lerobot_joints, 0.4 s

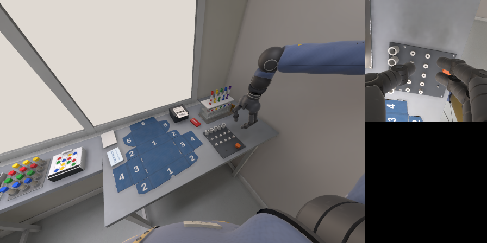R joints 127 65 -130 123 -76 8 -61, 602 -439 148, 2 0 -100, -90 -43 -2, 36, tips 0 -30 177, 15 28 178, -15 29 178. Torso joints 750. Base. Camera 136 -20 669, 70 -10 -70, -14 -99 0
{"j1.pos": 127.4, "j2.pos": 64.7, "j3.pos": -130.4, "j4.pos": 123.5, "j5.pos": -76.4, "j6.pos": 8.2, "j7.pos": -60.7, "grip.pos": 24, "thumb_x.pos": 0.0, "thumb_y.pos": -30.3, "thumb_z.pos": 176.5, "index_x.pos": 15.2, "index_y.pos": 27.9, "index_z.pos": 177.6, "middle_x.pos": -15.2, "middle_y.pos": 28.8, "middle_z.pos": 178.1, "t1.pos": 749.9, "forward.pos": 0.0, "left.pos": 0.0, "turn_left.pos": 0.0}

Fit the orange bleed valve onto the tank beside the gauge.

{"j1.pos": 123.5, "j2.pos": 68.2, "j3.pos": -132.1, "j4.pos": 132.0, "j5.pos": -74.2, "j6.pos": 0.9, "j7.pos": -57.8, "grip.pos": 24, "thumb_x.pos": 0.0, "thumb_y.pos": -30.5, "thumb_z.pos": 176.5, "index_x.pos": 15.2, "index_y.pos": 28.2, "index_z.pos": 177.6, "middle_x.pos": -15.2, "middle_y.pos": 28.7, "middle_z.pos": 178.2, "t1.pos": 748.3, "forward.pos": -0.1, "left.pos": 0.1, "turn_left.pos": 0.0}
